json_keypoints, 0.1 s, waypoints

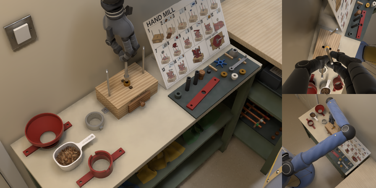R 770 -187 240, -10 -6 -99, -100 3 10, 0, tips 0 -10 176, 15 11 179, -15 3 175. Base. Camera 243 515 1095, 34 -53 -78, -84 -55 0
{"arm": {"points": [782.1, -179.4, 359.1, 780.4, -186.8, 238.9, 760.5, -186.3, 240.8], "thumb": [0.0, -10.4, 175.9], "index": [15.2, 11.4, 179.2], "middle": [-15.2, 2.9, 174.7]}, "base": [0.0, 0.0, 0.000]}

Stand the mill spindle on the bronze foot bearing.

{"arm": {"points": [779.2, -176.0, 356.5, 777.5, -183.5, 236.3, 757.5, -183.0, 238.3], "thumb": [0.0, 0.7, 170.8], "index": [15.2, -6.6, 171.2], "middle": [-15.2, 0.9, 173.7]}, "base": [0.1, 0.0, 0.001]}
